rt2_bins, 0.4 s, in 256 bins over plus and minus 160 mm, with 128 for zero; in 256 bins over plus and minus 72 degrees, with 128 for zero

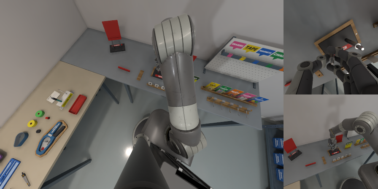R 539 316 114, 0 0 -100, -42 -91 0, 9, tips 0 -13 175, 30 -3 171, 0 19 179, -30 -2 171. Base. Camera -11 186 816, 31 18 -93, 50 -87 0

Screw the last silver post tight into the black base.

0 128 128 129 128 128 109 255 128 128 128 128 128 128 128 128 128 128 128 128 128 128 128
